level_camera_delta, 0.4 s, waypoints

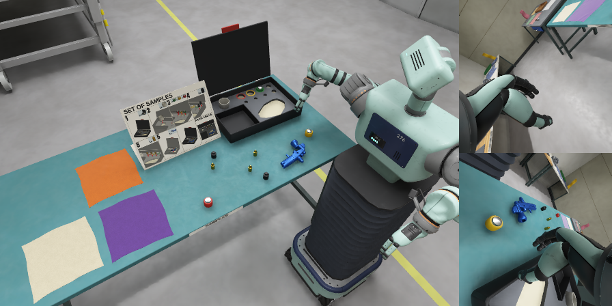R 355 1061 1263, -19 98 11, -49 1 -87, 55, tips 13 6 104, 18 73 105, 3 73 105. L 468 876 408, 0 100 0, 85 0 52, 50, tips 13 -8 105, 18 -71 105, 4 -71 105. Base. Camera 1180, 0 75 66, 100 0 0

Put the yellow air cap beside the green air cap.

R559562409499480500499t500500500i500499500m500499500 L500500499500500500501t500500500i500500500m500500500
